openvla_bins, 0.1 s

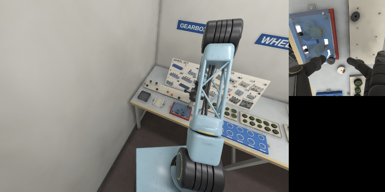R 431 79 1064, 0 63 78, 58 -63 51, 62, tips 0 -45 171, 30 121 160, 0 40 170, -30 124 157. Base. Camera 930, 0 -63 -78

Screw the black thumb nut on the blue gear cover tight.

128 131 127 128 128 128 91 128 129 125 128 128 128 128 127 125 128 128 128 128 128 128
